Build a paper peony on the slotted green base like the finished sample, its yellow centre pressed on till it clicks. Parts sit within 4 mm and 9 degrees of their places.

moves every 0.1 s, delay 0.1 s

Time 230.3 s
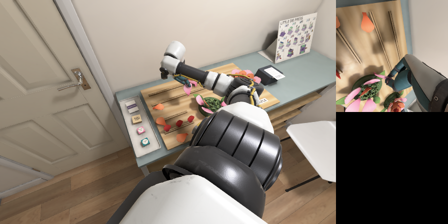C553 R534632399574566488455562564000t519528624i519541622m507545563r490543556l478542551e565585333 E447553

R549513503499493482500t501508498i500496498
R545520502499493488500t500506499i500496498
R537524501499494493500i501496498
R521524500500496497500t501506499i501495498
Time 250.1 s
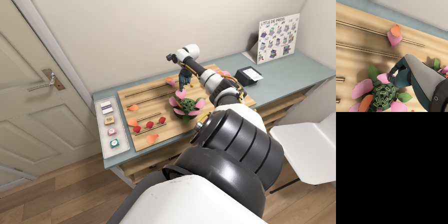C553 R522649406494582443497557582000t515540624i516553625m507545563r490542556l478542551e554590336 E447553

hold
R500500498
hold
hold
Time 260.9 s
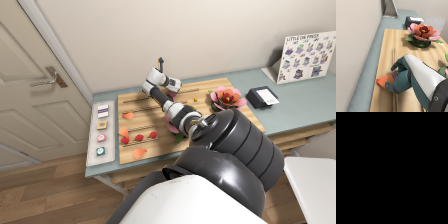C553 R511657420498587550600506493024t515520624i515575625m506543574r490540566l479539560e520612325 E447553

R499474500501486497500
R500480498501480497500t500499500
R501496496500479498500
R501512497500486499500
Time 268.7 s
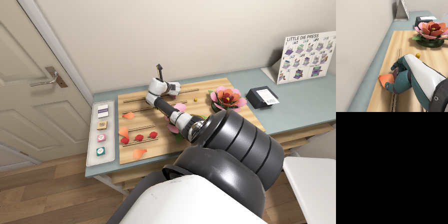C553 R509658419489577563599506511026t515519624i515576626m506544574r490540566l478540559e529618317 E447553

hold
Ri500499500
R499499499
R499500499t500501501
R499503498
R500506498i500499500
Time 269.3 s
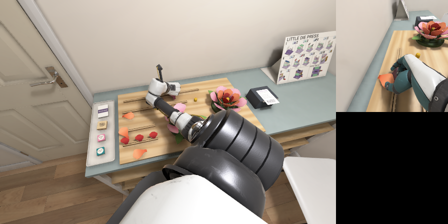C553 R508658419489577563599506511025t515519624i515574625m506544574r490540566l479539560e529619317 E447553

R500507499
R500506499
R500503499
hold
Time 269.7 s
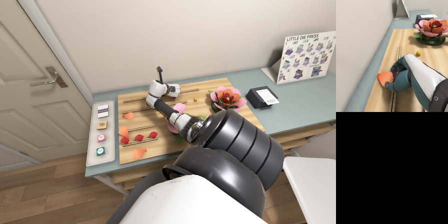C553 R509662419489577563599506511024t515520625i515574625m506544574r490540566l479539560e528619316 E447553

hold
Rt500505500i500495500
hold
Rt500505500i500495500
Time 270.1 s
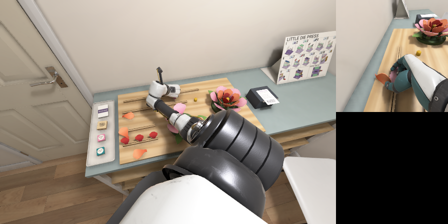C553 R509662419489577563599506511020t515522625i516571625m506544574r490540566l479539560e528619316 E447553

Rt500505500i500495500
Rt500505500i500495500
Rt500505500i500495500
Rt500505500i500495500
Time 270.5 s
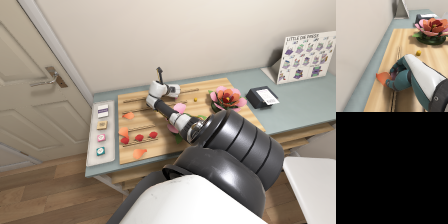C553 R509662419489577563599506511011t515529625i516565626m506544574r490540566l479539560e528619316 E447553

Rt500505500i500494500
Rt500505500i500494500
Rt499505500i500494500
Rt500505500i501494500
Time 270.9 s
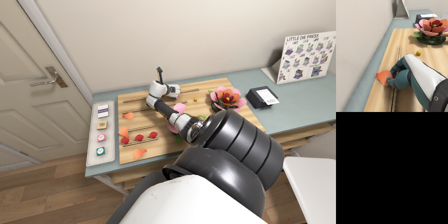C553 R509662419489577563599506511002t515534625i516558626m506544574r490540566l479539560e528619316 E447553

Rt500506500i501494500
Rt500502499
Rt500508497i501492497m500500499r500500499l500500499
Rt501514495i502486494m500500497r500500497l500500497
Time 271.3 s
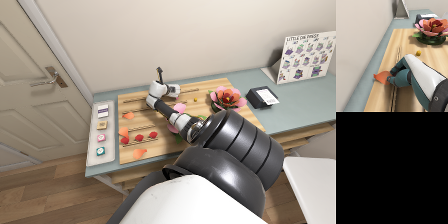C553 R509662419489577563599506511000t515537625i516555626m506544574r490540566l479539560e528619316 E447553

Rt502519493i503484493
Ri503486494m500500497r500500497l501500497
Rt501518493i502485494m500500497r500500497
Ri501485493m500500497r500500497l501501498
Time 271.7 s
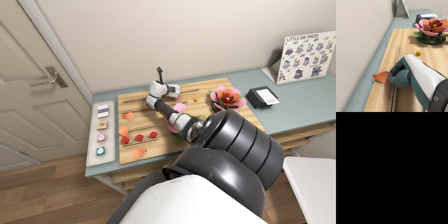C553 R508662419488577563599506511000t516539624i519552625m506544570r490540562l479539556e528619316 E447553

R500498499t501512496i501490496m500500497r500500497l500500498
Rt501507498i501494498m500500497r500500497l500500498
R500497499m500500497l500500498
R500496499m500500497r500501498l500501498
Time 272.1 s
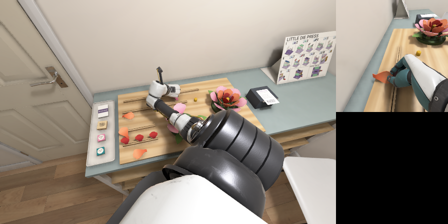C553 R509662419488577563599506511000t515539624i517553625m506544566r490540559l479540554e528619316 E447553

R500495499m500501498
R500493499
R500492499r499501499l500501499
R500493499
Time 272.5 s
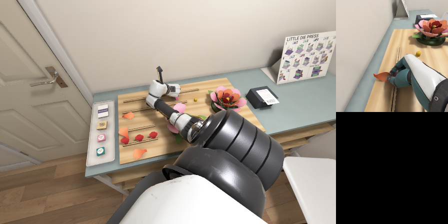C553 R509660419488577563599506511000t515539624i517552625m506545564r490541557l479541552e529619317 E447553

R499493499
R499493499
R499494499
R500494499
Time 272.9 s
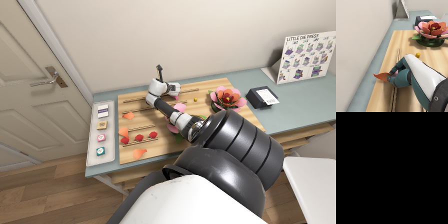C553 R508658419489577563599506511000t515539624i517552625m506545564r490541557l478542551e529618317 E447553

R500487499
R500477497
R502466489
R504459480
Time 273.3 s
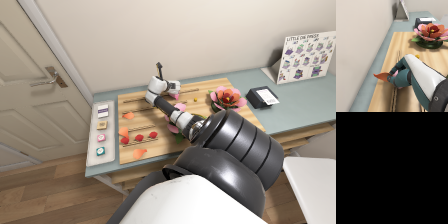C553 R509652418489577563599506511000t515539624i517552625m506545564r490541557l478542551e533618317 E447553

R505461475t502509497r500501500
R505466477t502511497i502492497
R503480485t502512496i502490496m500500499r500501499
R501491494t502514495i502488495r500501499
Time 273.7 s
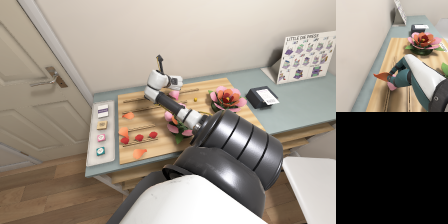C553 R510638410488577563599506511000t515540624i517552625m506545564r490542557l478542551e542616317 E447553

Rt502512496i501490496
Rt501507498i500495498
R499499499t502507497
hold
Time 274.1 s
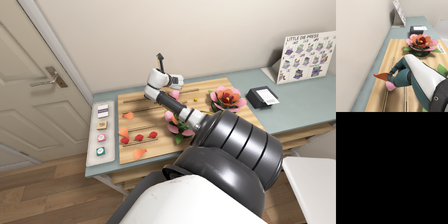C553 R511637409489577563599506511000t515540624i517552625m506545563r490543556l478542551e542616317 E447553

Ri501494498m500500501
R499499499
R499499499
hold
